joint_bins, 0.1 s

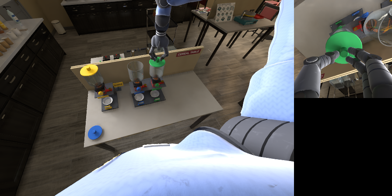R joints 122 43 -122 113 -72 8 95, 753 -280 476, 15 -5 -99, 47 88 3, 21, tips 0 -22 176, 15 23 178, -15 19 177. Torso joints 867. Base. Head -15 56. Camera 126 -25 930, 54 -14 -83, -26 -97 0

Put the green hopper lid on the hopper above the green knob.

129 127 130 129 126 130 130 75 128 124 128 128 132 128 128 133 128 128 128 128 128 128 128
